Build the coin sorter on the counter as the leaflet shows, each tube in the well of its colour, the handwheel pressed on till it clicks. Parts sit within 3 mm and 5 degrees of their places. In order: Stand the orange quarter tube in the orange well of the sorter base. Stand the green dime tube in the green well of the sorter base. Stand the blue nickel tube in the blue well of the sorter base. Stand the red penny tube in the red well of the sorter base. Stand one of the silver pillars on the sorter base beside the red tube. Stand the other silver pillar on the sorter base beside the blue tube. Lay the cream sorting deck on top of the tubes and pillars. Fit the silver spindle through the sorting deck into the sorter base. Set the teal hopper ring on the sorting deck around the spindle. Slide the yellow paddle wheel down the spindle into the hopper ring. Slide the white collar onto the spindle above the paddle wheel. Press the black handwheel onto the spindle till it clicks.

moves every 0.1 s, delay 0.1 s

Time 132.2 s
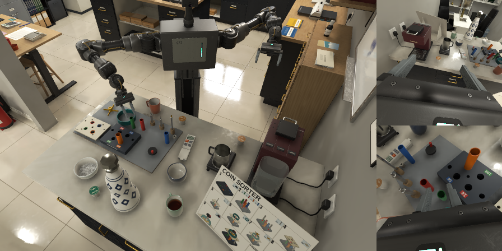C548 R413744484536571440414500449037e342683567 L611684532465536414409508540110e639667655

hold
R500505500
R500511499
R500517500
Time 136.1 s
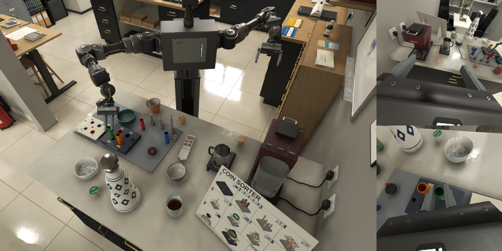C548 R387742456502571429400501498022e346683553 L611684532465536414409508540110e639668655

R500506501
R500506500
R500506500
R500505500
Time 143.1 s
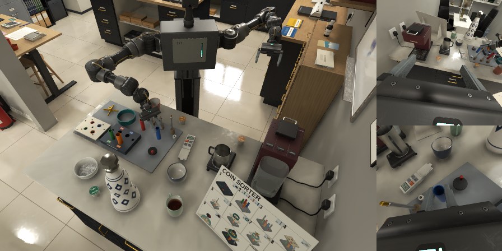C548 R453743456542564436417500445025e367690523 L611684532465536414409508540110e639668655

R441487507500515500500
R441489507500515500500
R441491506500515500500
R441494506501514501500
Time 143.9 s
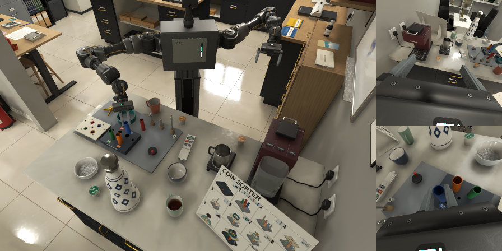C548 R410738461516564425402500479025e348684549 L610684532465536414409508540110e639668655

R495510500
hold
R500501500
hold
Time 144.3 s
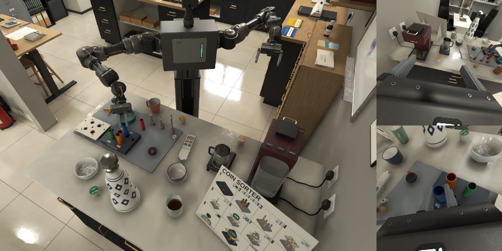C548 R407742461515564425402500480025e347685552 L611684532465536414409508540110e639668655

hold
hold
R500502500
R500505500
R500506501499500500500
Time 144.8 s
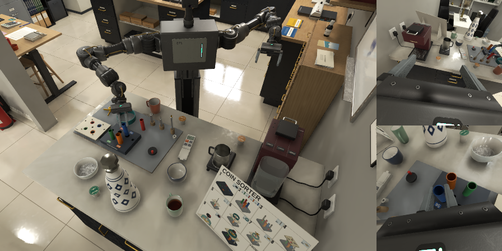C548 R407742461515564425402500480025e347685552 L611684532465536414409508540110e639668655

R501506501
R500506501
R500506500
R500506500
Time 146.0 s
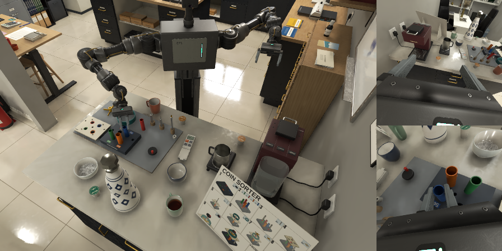C548 R407749462515564424402500480025e347688552 L611684532465536414409508540110e639668655

hold
R500500500500500500515
hold
hold
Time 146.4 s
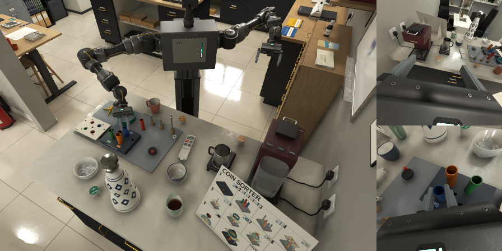C548 R407749462515564424402500480029e347689552 L611684532465536414409508540110e639668655

hold
hold
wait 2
R500492500
R500484500
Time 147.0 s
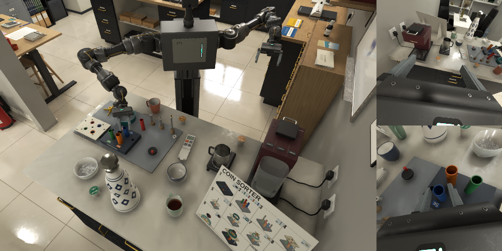C548 R407749462515564424402500480040e347689552 L611684532465536414409508540110e639668655

R501477501500499500500
R505476505501497500500
R517478515502489501500e497486503
R530482525504480501500e497487505
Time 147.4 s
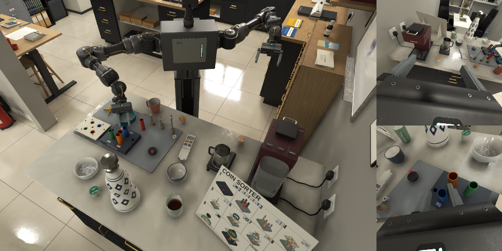C548 R409740463517564425403500477040e347686553 L611684532465536414409508540110e639668655

R540489534505473502500
R543498537505471502500
R537510533504475502500
R528518525503480501500
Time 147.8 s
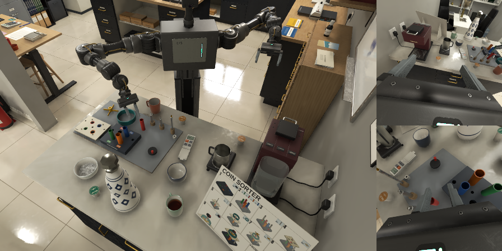C548 R424737476539569439416499445040e346682554 L611684532465536414409508540110e639668655

R516519514502489501500
R506516505501495500500
R501508501
hold
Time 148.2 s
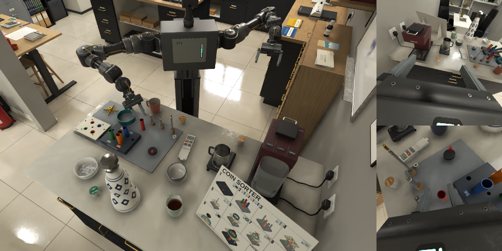C548 R429744481546571447425500434040e346684553 L611684532465536414409508540110e639668655

hold
hold
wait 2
R500505500
R500511500
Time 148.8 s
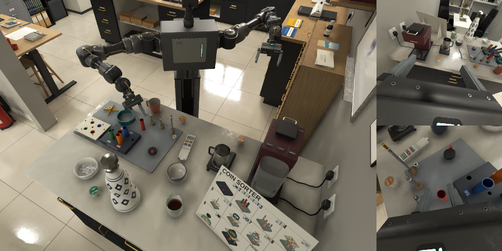C548 R429744481547571447425500434040e346685553 L611684532465536414409508540110e639668655

R500517499
R500519499
R500516500
R500511500
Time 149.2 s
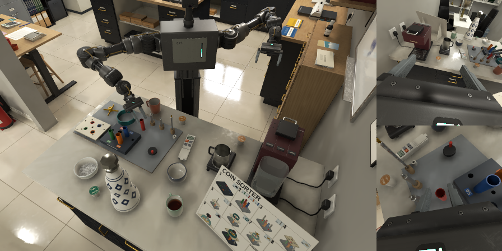C548 R429750480547571447425500434040e347687553 L611684532465536414409508540110e639668655

hold
R500501500
hold
hold
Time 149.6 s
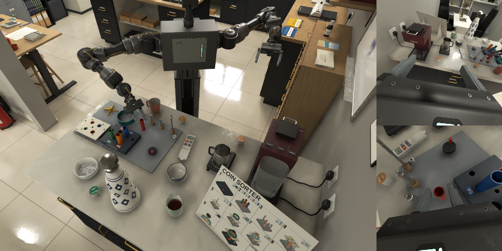C548 R429752480547571447425500434040e347688552 L611684532465536414409508540110e639668655

R500500500500500500460
hold
hold
hold
hold
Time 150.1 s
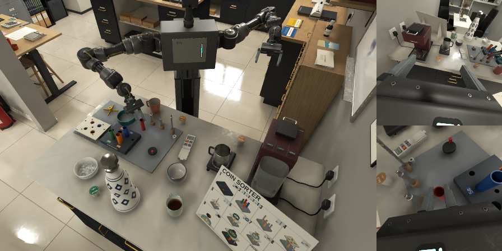C548 R429753480547571447425500434023e347688552 L611684532465536414409508540110e639668655

hold
R500495500
R499488500
R492479501500504500500
R478472503500511500500
R464470508500517500500
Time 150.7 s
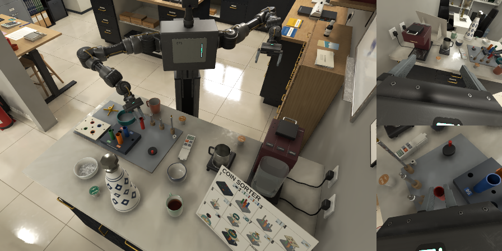C548 R428748480546571446424500435023e346686553 L611684532465536414409508540110e639668655

R455475516500520500500
R454481513500521501500
R457487500500522501500
R463491480500523500500
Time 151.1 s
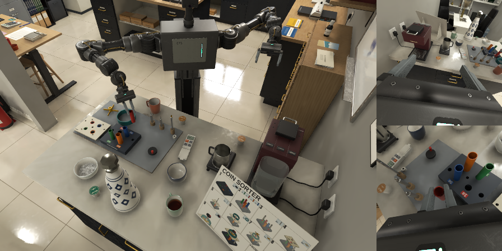C548 R412738485531570436410500457023e342682567 L610684532465536414409508540110e639668655

R468496461500523500500
R473503456501522500500
R476511464501519501500e509501468
R482515479500514501500e506502480
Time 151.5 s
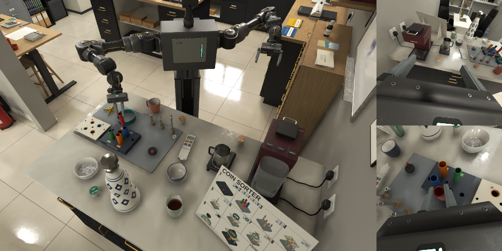C548 R399736474511571430401501486023e343682561 L611684532465536413409508540110e639668655

R490515492e503502492
R497511499
R500505500
hold
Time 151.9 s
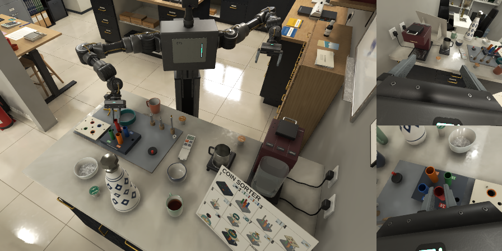C548 R394741468501571429400500498023e345683557 L610684532465536414409508540110e639668655

hold
hold
hold
hold
R500502500
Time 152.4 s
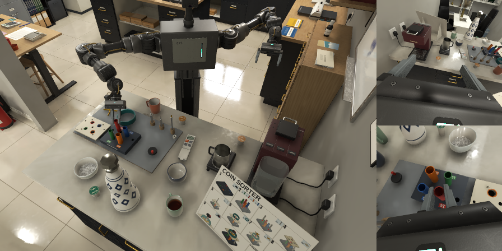C548 R394742468501571429400500498023e345683556 L611684532465536414409508540110e639668655

R500504500
R500506500
R500506500
R500505500
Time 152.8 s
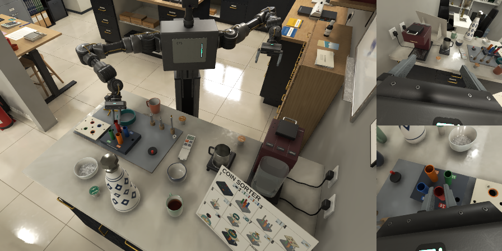C548 R394743468501571429400500498023e345683556 L611684532465536414409508540110e639668655

R500505500
R500506500
R500506500
R500505500
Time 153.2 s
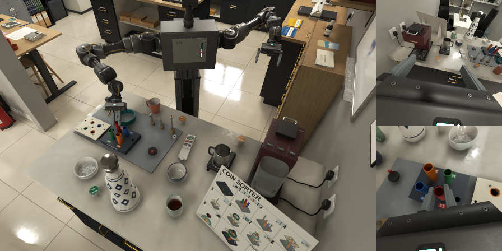C548 R394746468501571429400500498023e345684556 L611684532465536414409508540110e639668655

R500505500
R500505500
R500506500
R500506501
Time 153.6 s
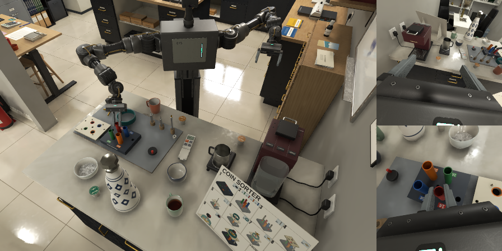C548 R394748468501571429400500498023e345685556 L611684532465536414409508540110e639668655

R500505500
R500502500
hold
hold
R500500500500500500515
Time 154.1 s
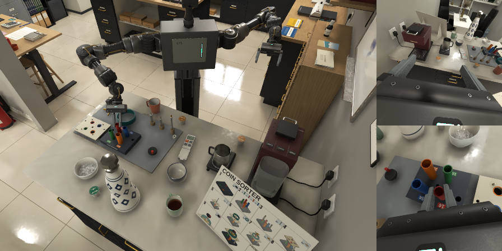C548 R394749468501571429400500498023e345685557 L611684532465536414409508540110e639668655

hold
hold
hold
hold
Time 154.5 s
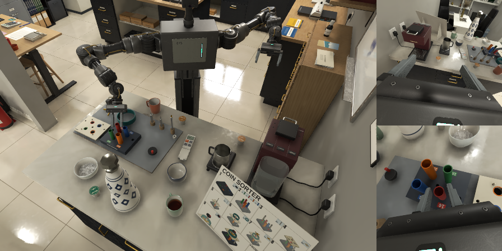C548 R394749468501571429400500498038e345685557 L611684532465536414409508540110e639668655

hold
R500492500500500500493
R500484500
R502477501500499500500
R507477503500496500500
R521479509500488500500
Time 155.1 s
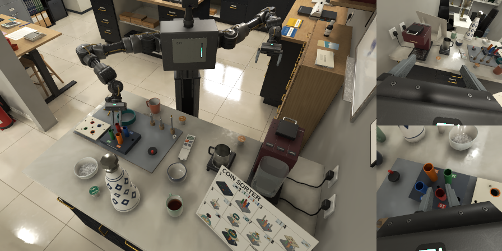C548 R394744468502571429400500498031e345684557 L610684532465536414409508540110e639668655

R535483516500479500500
R547487522500472500500
R552489525500468500500
R555492526500466500500
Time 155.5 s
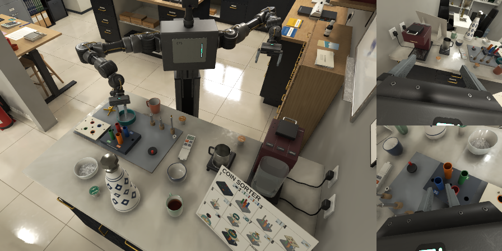C548 R407737474519570432404499473031e344682559 L611684532465536414409508540110e639668655

R556494527501466500500
R556499528501466499500e504498486
R553502528500467499500e506498483
R545509524500471499500
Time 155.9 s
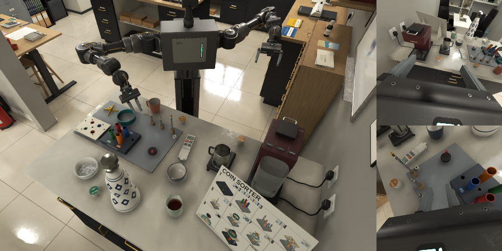C548 R428735484547571447425500433031e345682556 L611684532465536414409508540110e639668655

R535514519500477500500
R521516512501486500500
R510513505
R502508502500498499500
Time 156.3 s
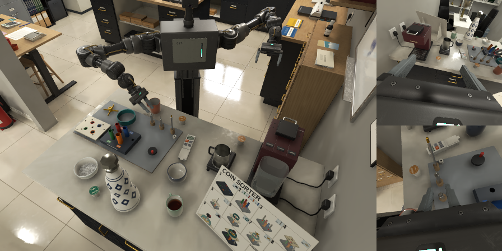C548 R443739492561571465450500413031e348683549 L611684532465536414409508540110e639668655

hold
hold
hold
hold
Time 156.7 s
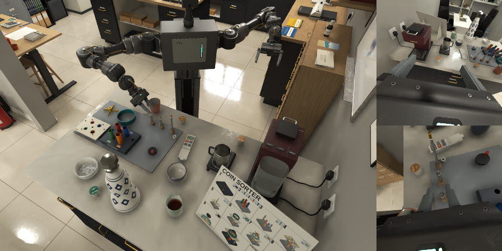C548 R443741493562571466452500412031e348684549 L610684532465536414409508540110e639668655

hold
R500507499
R499515499
R499522499
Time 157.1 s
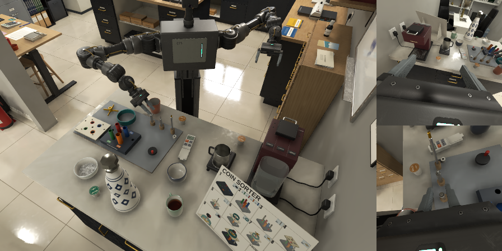C548 R443743492562571466452500412031e348685549 L611684532465536414409508540110e639668655

R499525499
R500521500
R500514500
R500506500
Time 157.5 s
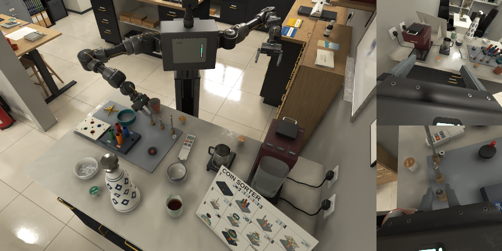C548 R443751492562571466452500412031e348688549 L610684532465536414409508540110e639668655

hold
hold
R500500500500500500469
hold
hold
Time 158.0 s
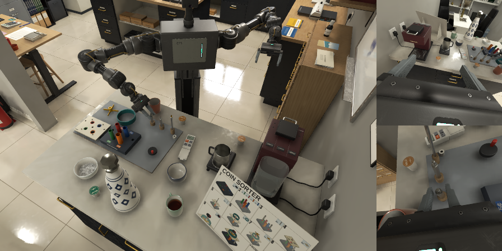C548 R443753492562571466452500412031e349689549 L611684532465536414409508540110e639668655

hold
hold
hold
R500499500
R500493500
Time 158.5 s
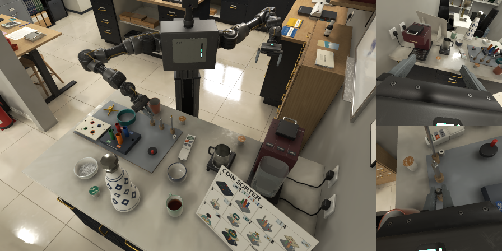C548 R443753492562571466452500412015e349689549 L611684532465536414409508540110e639668655

R500485500
R500477500
R499473500
R493473498500503500500
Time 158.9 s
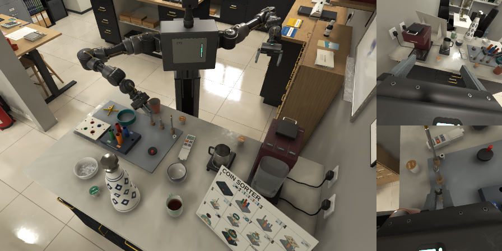C548 R443746492562571466452500412015e348687549 L611684532465536414409508540110e639668655

R485473494500508500500
R472471489500514500500
R462467486500519500500
R455466484500523500500
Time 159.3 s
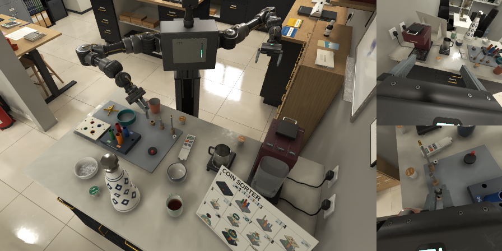C548 R435735489557570458440500420015e346683553 L611684532465536414409508540110e639668655

R452468483500525500500
R449471482500526501500
R447475481500527501500
R444481481500528500500
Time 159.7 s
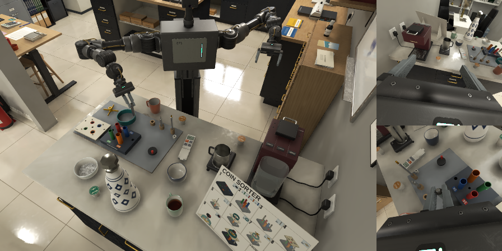C548 R416722483540571441417500444015e343679563 L611684532465536414409508540110e639668655

R442489481500529500500
R442502482500528500500
R446516483500526501500
R457533487500521501500
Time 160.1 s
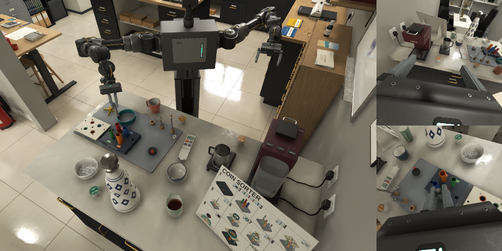C548 R394720476516571431402501479015e342679567 L611684532465536414409508540110e639668655

R471543491500515501500
R484545496500509501500
R492540499
R497529500
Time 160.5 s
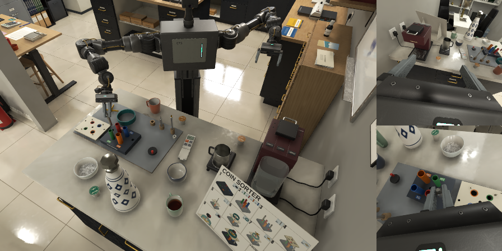C548 R383735472502571429400500498015e342681568 L610684532465536414409508540110e639668655

R499518500
R500509501500500500500
hold
hold
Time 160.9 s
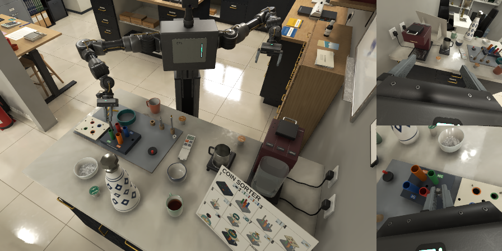C548 R382742472501571429400500498015e341683569 L611684532465536414409508540110e639668655

hold
hold
R500502499
R500504499
R500506500
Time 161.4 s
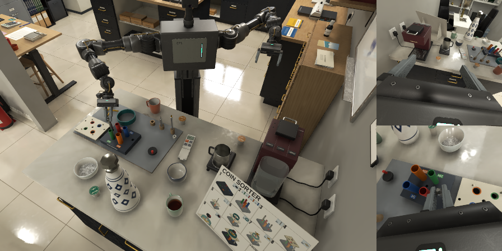C548 R382742472501571429400500498015e341683569 L611684532465536414409508540110e639668655

R500506501
R500506500
R500506500
R501506500
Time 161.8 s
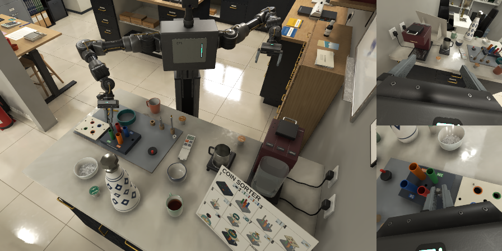C548 R382745472501571429400500498015e341683569 L611684532465536414409508540110e639668655

R500505500
R500505500
R500505500
R500505500
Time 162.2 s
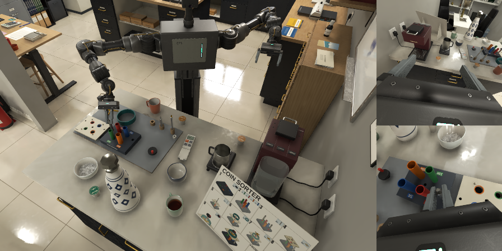C548 R382747472501571429400500498015e341684569 L611684532465536414409508540110e639668655

R500506500
R500506501
hold
R500501500
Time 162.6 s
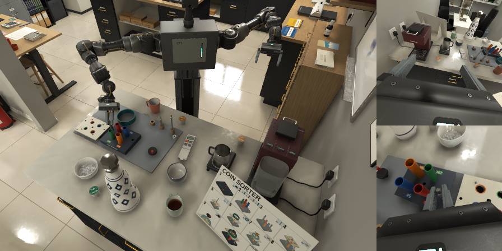C548 R382749472501571429400500498015e342684568 L611684532465536414409508540110e639668655

hold
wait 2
R500501500500500500516
hold
hold
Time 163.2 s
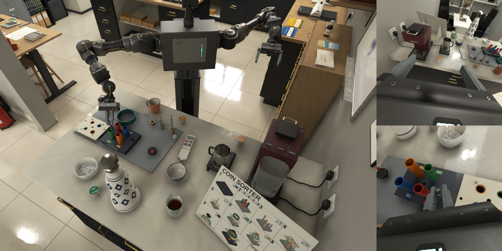C548 R382749472501571429400500498022e342684568 L611684532465536414409508540110e639668655

hold
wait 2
R500492500
R501484500
R503471501500499500500
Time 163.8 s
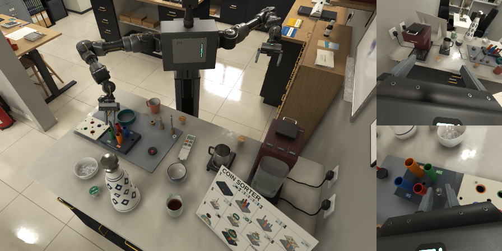C548 R382749472501571429400500498031e342684568 L611684532465536414409508540110e639668655

R509464501500497500500
R524464503500492500500
R541470505500487500500
R553479507500483500500
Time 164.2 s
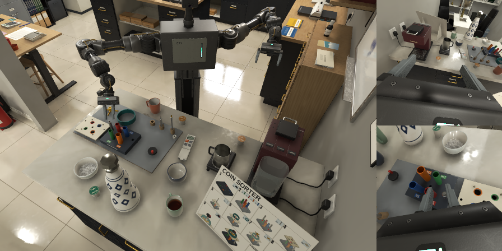C548 R386736473505570429400500493031e342682568 L610684532465536413409508540110e639668655

R557486507501481500500
R559492508501480500500
R560496508500480500500e510498471
R560500509500480500500
